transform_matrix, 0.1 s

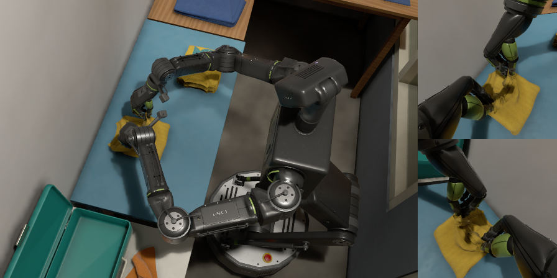R 551 -62 888, -18 10 -98, 89 44 -12, 0, tips 15 39 126, 22 53 126, 3 54 126, -13 47 122, -28 49 109. L 545 40 889, -16 -10 -98, -88 46 10, 0, tips 15 -39 125, 21 -52 126, 5 -51 125, -12 -47 122, -28 -49 109. Base. Camera 238 673 2234, 4 -46 -89, -97 -22 7
right matrix: -0.418 0.890 -0.181 0.551 0.893 0.439 0.099 -0.062 0.168 -0.120 -0.979 0.888; gripper: 0.000; thumb: 0.015 0.039 0.126; index: 0.022 0.053 0.126; middle: 0.003 0.054 0.126; ring: -0.013 0.047 0.122; little: -0.028 0.049 0.109
left matrix: -0.441 -0.882 -0.165 0.545 -0.882 0.460 -0.105 0.040 0.168 0.099 -0.981 0.889; gripper: 0.000; thumb: 0.015 -0.039 0.125; index: 0.021 -0.052 0.126; middle: 0.005 -0.051 0.125; ring: -0.012 -0.047 0.122; little: -0.028 -0.049 0.109
base: 0.000 0.000 0.000

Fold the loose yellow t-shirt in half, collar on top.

right matrix: -0.415 0.889 -0.192 0.570 0.893 0.439 0.103 -0.063 0.175 -0.128 -0.976 0.878; thumb: 0.019 0.077 0.106; index: 0.018 0.031 0.116; middle: 0.005 0.043 0.120; ring: -0.012 0.047 0.122
left matrix: -0.439 -0.882 -0.174 0.563 -0.883 0.459 -0.101 0.040 0.169 0.109 -0.980 0.879; thumb: 0.019 -0.073 0.107; index: 0.019 -0.032 0.116; middle: 0.005 -0.042 0.121
